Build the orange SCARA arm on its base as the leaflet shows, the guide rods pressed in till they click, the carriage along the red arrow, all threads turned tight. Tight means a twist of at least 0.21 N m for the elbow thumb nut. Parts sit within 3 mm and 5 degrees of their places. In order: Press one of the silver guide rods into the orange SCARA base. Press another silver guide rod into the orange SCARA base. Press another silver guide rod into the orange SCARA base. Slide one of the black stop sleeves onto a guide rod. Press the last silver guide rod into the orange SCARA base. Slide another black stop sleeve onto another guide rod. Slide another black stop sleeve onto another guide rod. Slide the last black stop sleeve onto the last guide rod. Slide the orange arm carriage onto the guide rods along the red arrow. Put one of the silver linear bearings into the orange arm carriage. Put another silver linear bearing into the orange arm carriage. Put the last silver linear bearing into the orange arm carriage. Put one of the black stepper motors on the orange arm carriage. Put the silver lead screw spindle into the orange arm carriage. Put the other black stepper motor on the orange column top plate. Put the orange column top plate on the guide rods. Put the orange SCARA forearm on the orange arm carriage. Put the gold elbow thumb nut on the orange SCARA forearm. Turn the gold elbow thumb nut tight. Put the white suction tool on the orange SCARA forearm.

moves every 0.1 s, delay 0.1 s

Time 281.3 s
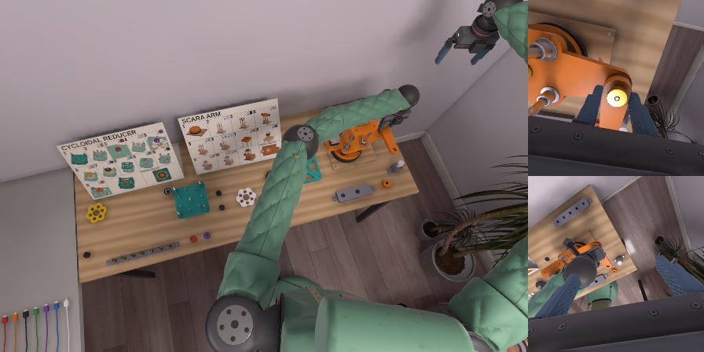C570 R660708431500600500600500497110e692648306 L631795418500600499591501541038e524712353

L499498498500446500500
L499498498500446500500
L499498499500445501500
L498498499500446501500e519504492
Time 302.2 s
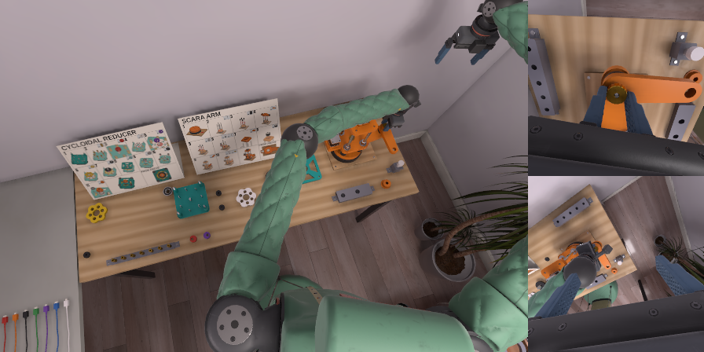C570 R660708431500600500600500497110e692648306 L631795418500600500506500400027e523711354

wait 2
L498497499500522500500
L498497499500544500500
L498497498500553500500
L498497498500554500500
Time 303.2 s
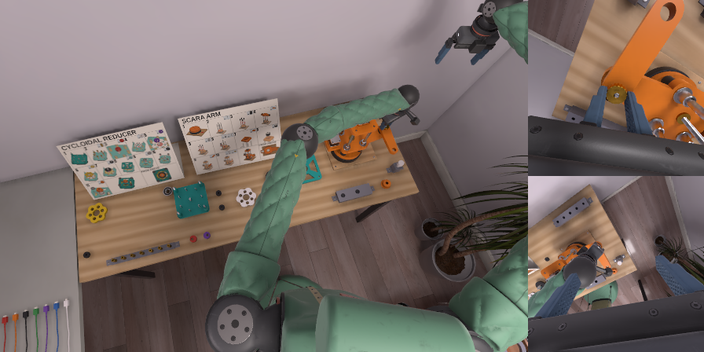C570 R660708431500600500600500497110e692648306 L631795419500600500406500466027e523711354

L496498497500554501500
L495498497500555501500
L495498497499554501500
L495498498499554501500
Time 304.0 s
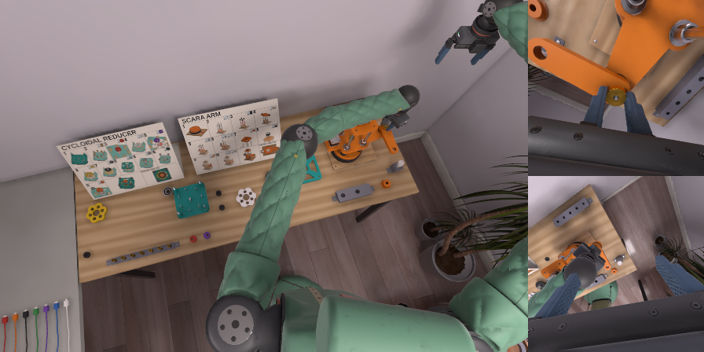C570 R660708431500600500600500497110e692648306 L632794418501600500466500594027e523711354

L495498500500555501500
L495498500500553501500
L495498499500553501500
L495499499500554501500
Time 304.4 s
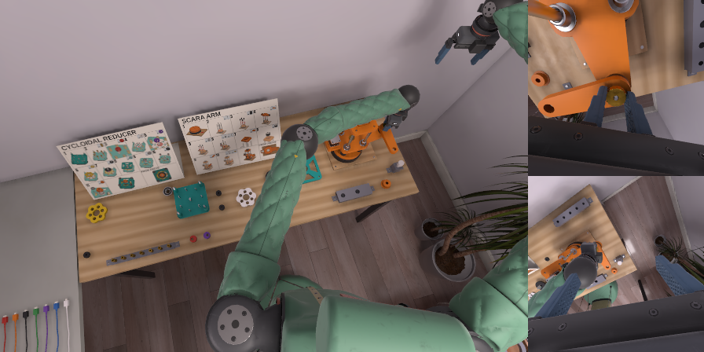C570 R660708431500600500600500497110e692648306 L632794418500600500543500590027e523712354

L495499500500554501500
L495498499500554501500
L496498499500555500500
L496498499500553501500
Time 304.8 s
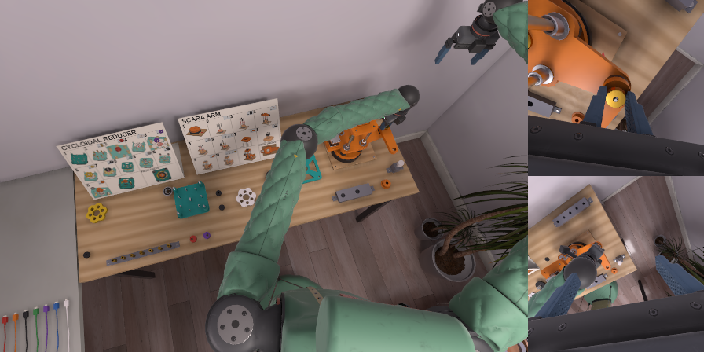C570 R660708431500600500600500497110e692648306 L631794419501600500594499533028e523712354

L497497497500488500500
hold
hold
R498498498
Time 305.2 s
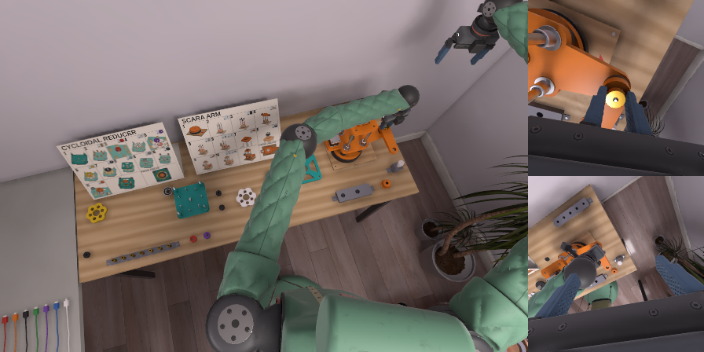C570 R659708431500600500600500497110e692648306 L631794419501600501591499542027e522712354

hold
L497498498500499501490
hold
hold
hold
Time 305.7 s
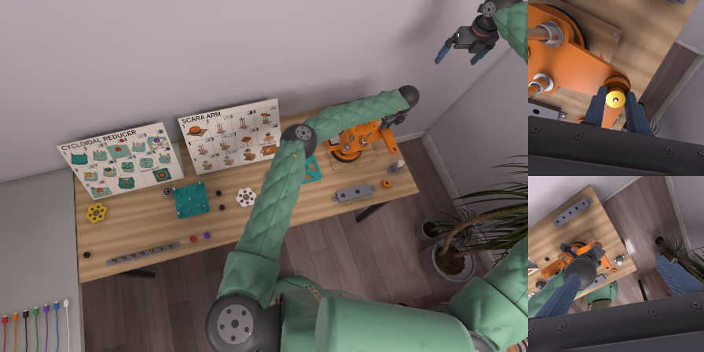C570 R660708431500600500600500497110e692648306 L631794419501600501591499542027e523712354

L497498498499500500500
L497498498500504500500
L497498498500508500500
L497498498500509501500
L497498498500510501500
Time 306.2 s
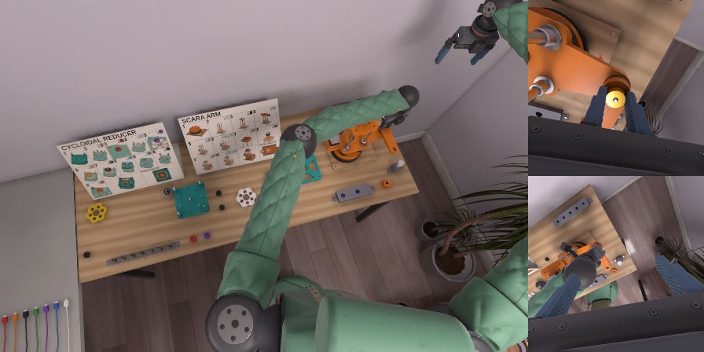C570 R660708431500600500600500497110e692648306 L632794419501600501594499535027e523712354

L497498498500510501500
L497498498500509500500
hold
hold
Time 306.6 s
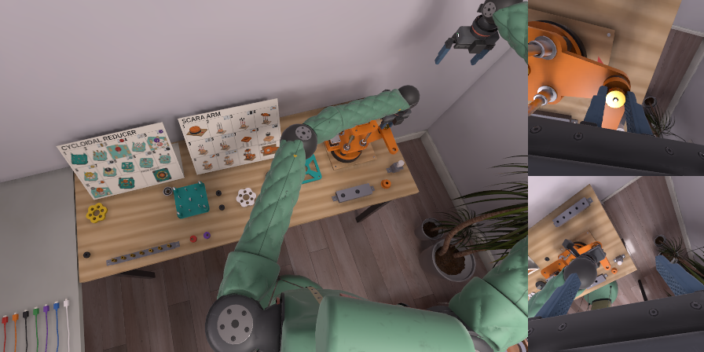C570 R660708431500600500600500497110e692648306 L632794418501600501597499522027e522712354

L497498498499500501500
hold
hold
L497498498500504501500
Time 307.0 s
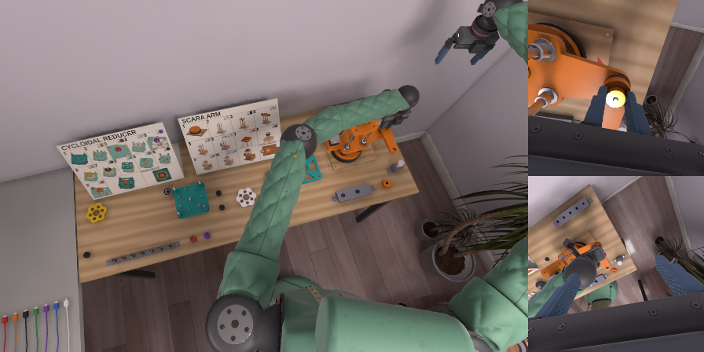C570 R660708431500600500600500497110e692648306 L632794418501600501598499521026e523712354

L497498498500507501500
L497498498500506501500
hold
hold
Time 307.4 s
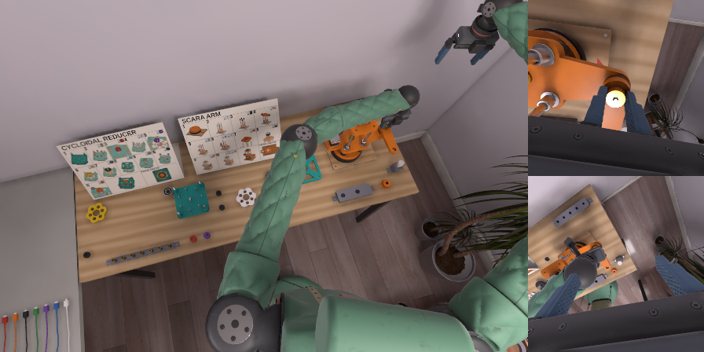C570 R660708431500600500600500497110e692648306 L632794418501600501599499514026e523712354

L497498498500504500500
L497498498500507500500
L496498498500506500500
hold
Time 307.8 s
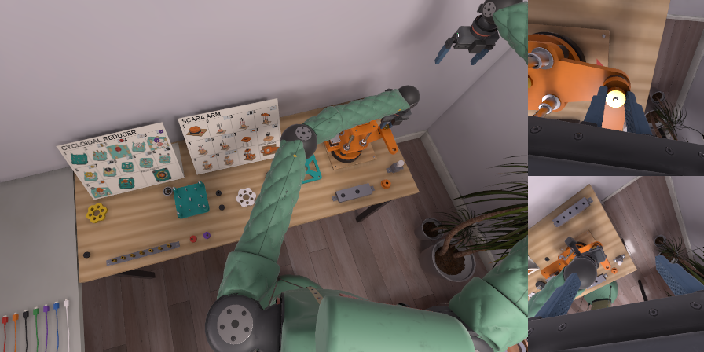C570 R660708431500600500600500497110e692648306 L632794418501600501600499508026e522712354

hold
L496498498500504501500
L496498498500507501500
L496498498500506501500
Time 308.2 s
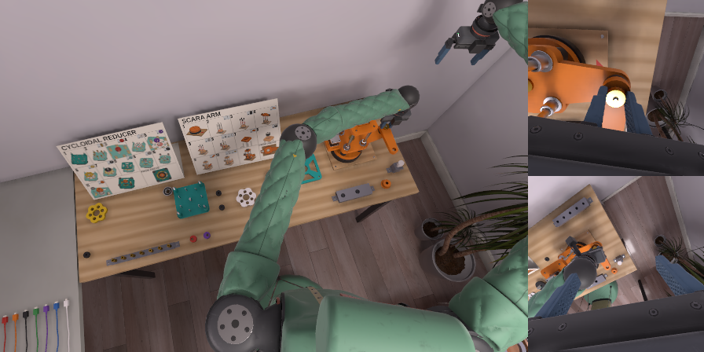C570 R660708431500600500600500497110e692648306 L632794418501600501600499503026e522712354

hold
hold
L496498499500504501500
L496498499500508501500
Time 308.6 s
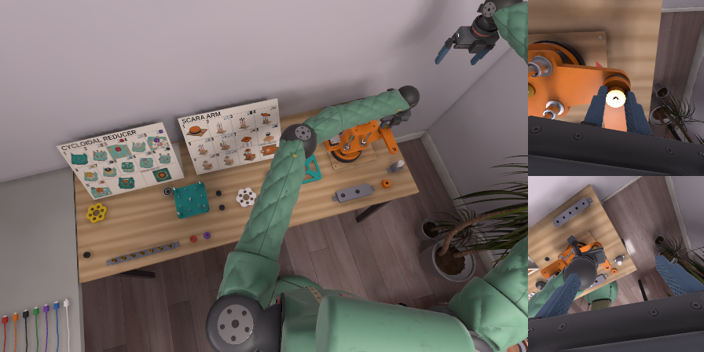C570 R660708431500600500600500497110e692648306 L632794418501600501600499499026e522712354

hold
hold
L496498499500501501500
hold
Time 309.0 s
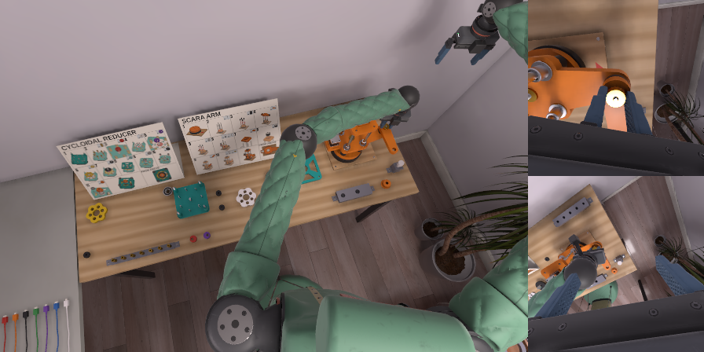C570 R660708431500600500600500497110e692648306 L632794418501600501600499493026e522712354

hold
L498498498500500500500
hold
hold
hold
L498498498
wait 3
L498498498500500500516
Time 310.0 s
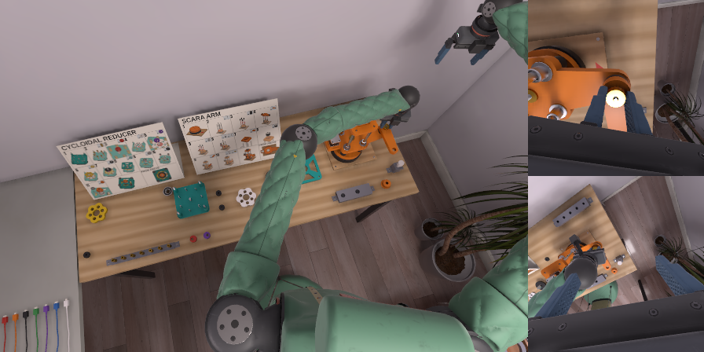C570 R659708431500600500600500497110e692648306 L632794418501600501600499492026e523712354

hold
hold
hold
L499498499
L498493499
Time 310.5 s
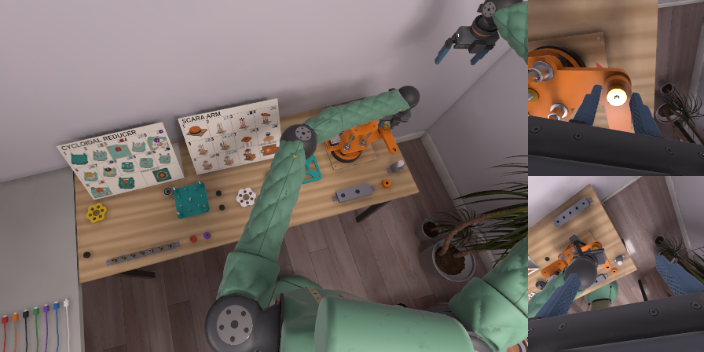C570 R659708431500600500600500497110e692648306 L632794418501600501600499492042e523712354

L497484499
L500476494501499500500
L507473484503499500504
L516477472507498500500
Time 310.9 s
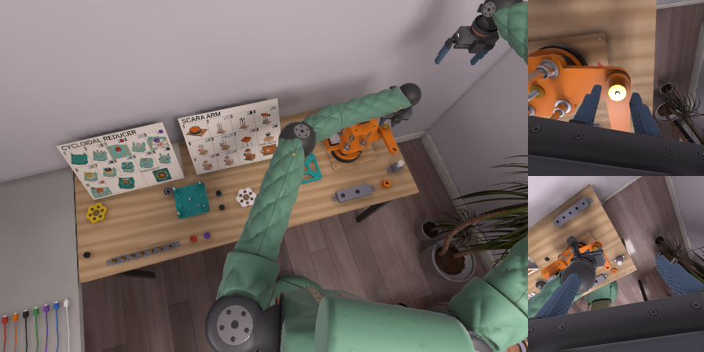C570 R659708431500600500600500497110e692648306 L632788417501600502600499492042e521707355

L521488463510498500500
L524498458512497500500
L525502457513497500500
L525506458513497500500
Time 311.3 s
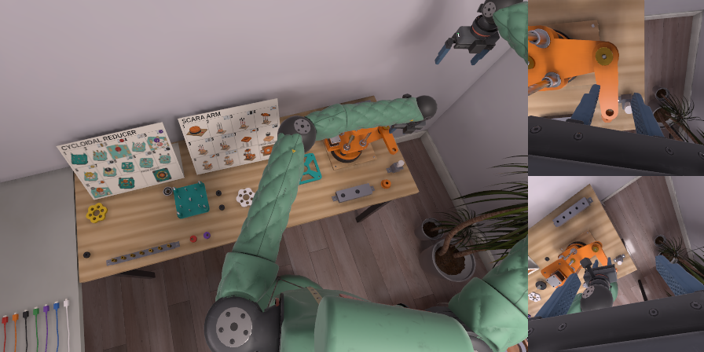C570 R660708431500600500600500497110e692648306 L641785402500599517600500496046e523701355

L523509459512497500500
L518519465509498500500
L511531477506499500500
L505541487503499500500
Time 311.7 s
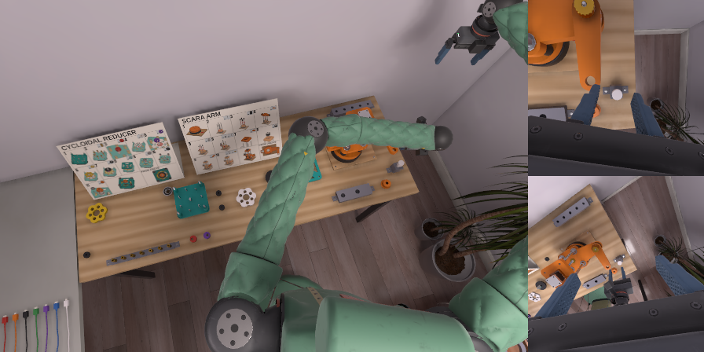C570 R660708431500600500600500497110e692648306 L650791387499595532600501500046e531702352

L501542495
L499535498
L499524499
L499512499
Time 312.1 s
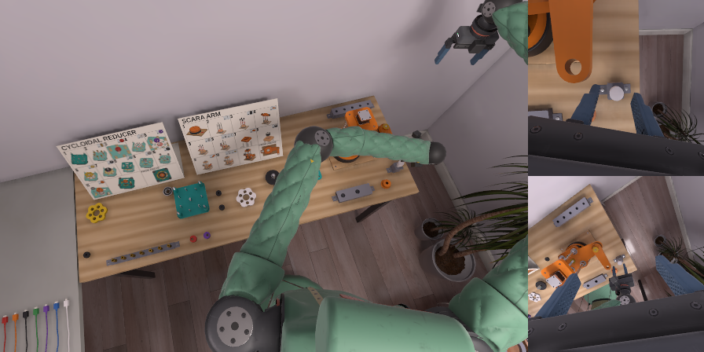C570 R659708431500600500600500497110e692648306 L652808385499594533600501500046e534711349

hold
hold
hold
hold
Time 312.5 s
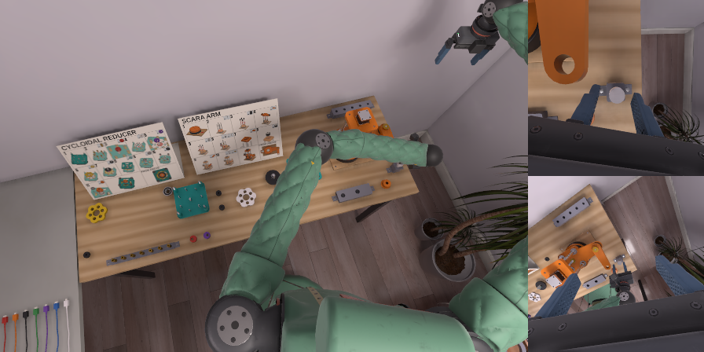C570 R660708431500600500600500497110e692648306 L652810385499594534600501500046e534711349

hold
L499499499
L499499499
L498499499
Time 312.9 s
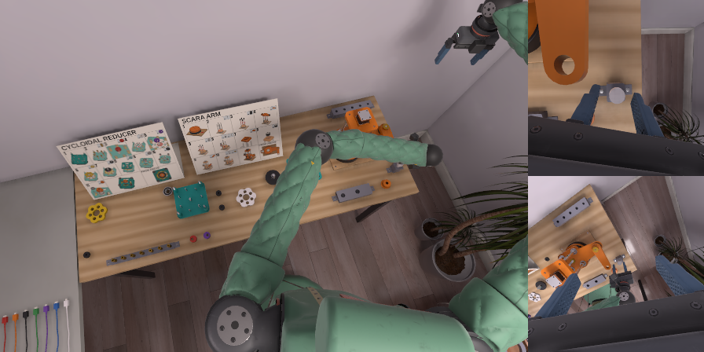C570 R660708431500600500600500497110e692648306 L652810385499594534600501500046e534712349

hold
hold
L499499499
L501504498501500499500
L503509497
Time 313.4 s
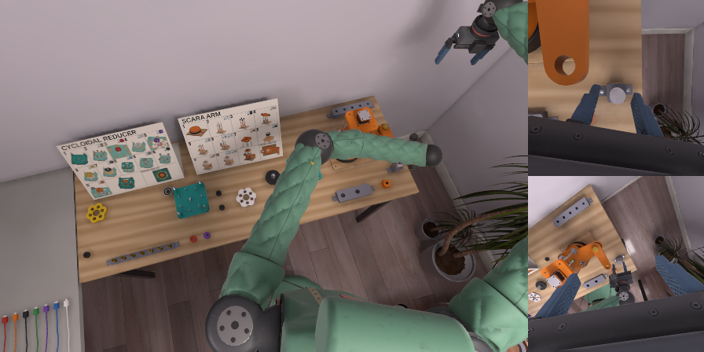C570 R659708431500600500600500497110e692648306 L652811385499594534600501500046e534712349

L502512497
L500511498
L499509499
L499507499
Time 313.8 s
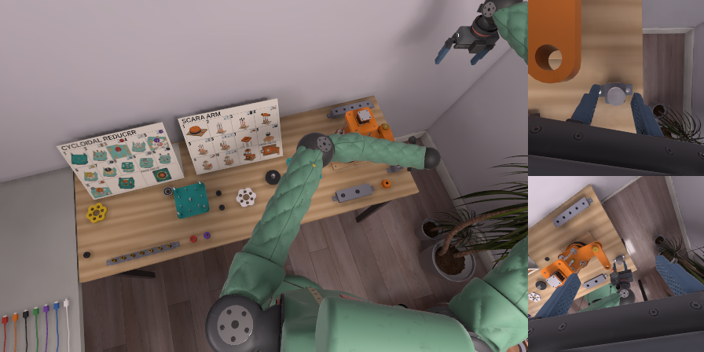C570 R660708431500600500600500497110e692648306 L653816385500594534600500500046e536716348

L499504498
hold
hold
L499498499500501499460
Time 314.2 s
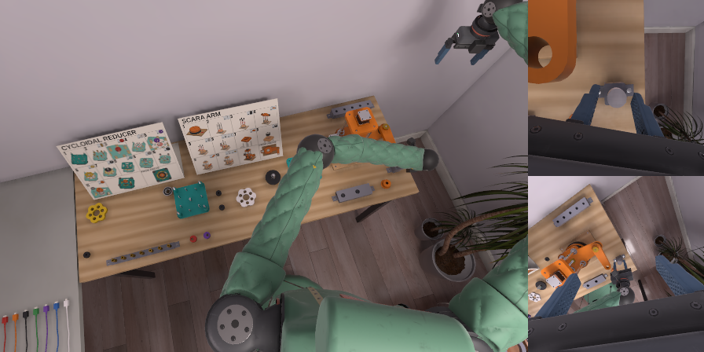C570 R659708431500600500600500497110e692648306 L653818385500594534600500500046e536716348

L499498499500501499460
L499498499500500500460
L499498499500500500470
hold
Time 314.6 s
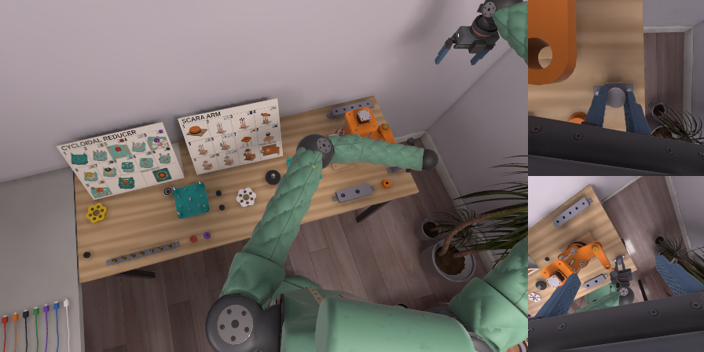C570 R659708431500600500600500497110e692648306 L653818385500594534600500500025e536717348

hold
hold
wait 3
L499488498
L499477498
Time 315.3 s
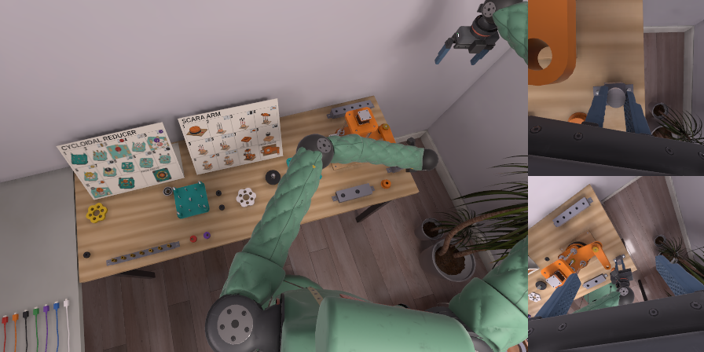C570 R660708431500600500600500497110e692648306 L653817384501594534600500499024e536716348

L499467499
L499461500
L498454499
L498447500
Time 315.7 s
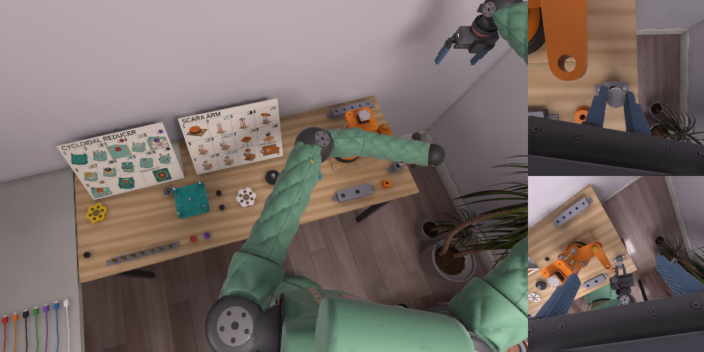C570 R659708431500600500600500497110e692648306 L653801385501594534600499499024e533706351

L496444501500501500500
L492443503500503500500
L482448509500509500500
L473457514500514500500
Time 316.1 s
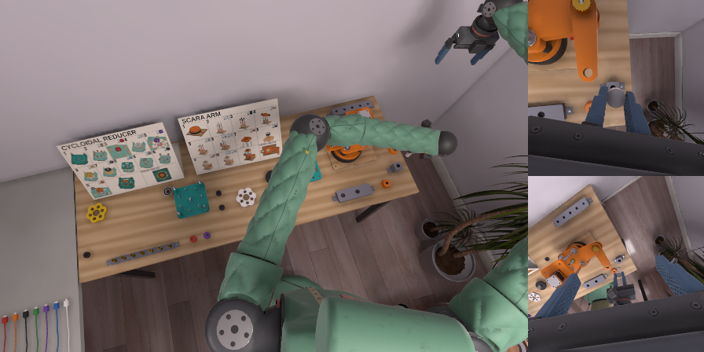C570 R660708431500600500600500497110e692648306 L649779386503594535600500493024e525692354

L469477516500516500500
L472496515500514500500
L484511508500508501500
L495515502
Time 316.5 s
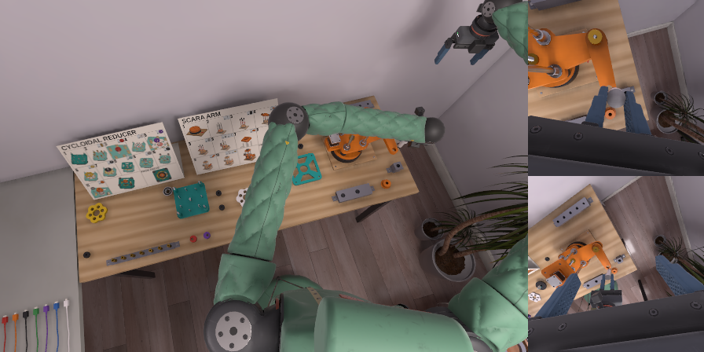C570 R659708431500600500600500497110e692648306 L639776393509594533597500475024e513689358

L500511498500501500500
hold
hold
hold
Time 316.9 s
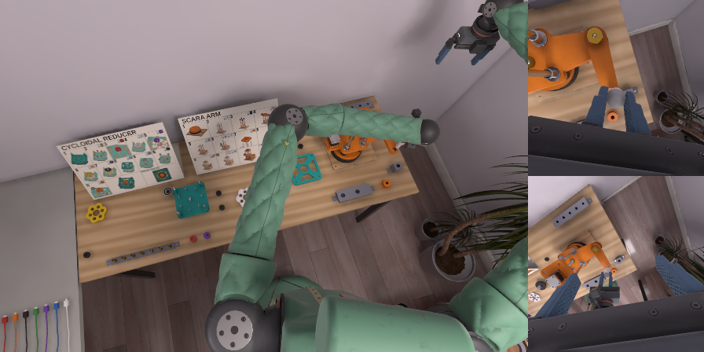C570 R660708431500600500600500497110e692648306 L639779392509594533597500474024e512691358

hold
hold
L499499498
L498501497500500501500
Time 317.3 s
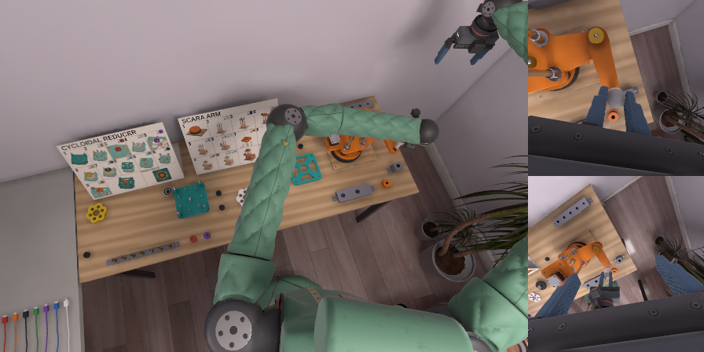C570 R659708431500600500600500497110e692648306 L639779392509594533597500474024e512691358

L497503497
L497504498500500501500
L497503499
L498503498
